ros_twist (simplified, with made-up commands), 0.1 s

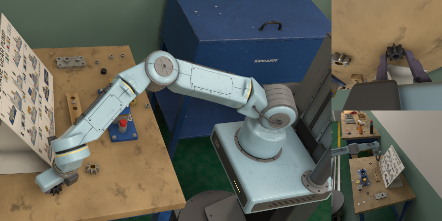R 726 55 27, 9 -19 -98, 88 47 0, 38. Camera 821 788 1071, -32 -65 -69, -94 28 17

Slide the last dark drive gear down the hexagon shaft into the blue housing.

twist: {linear: {x: 0.000, y: 0.000, z: 0.091}, angular: {x: 0.00, y: 0.00, z: 0.00}}
gripper: {position: 0.000}
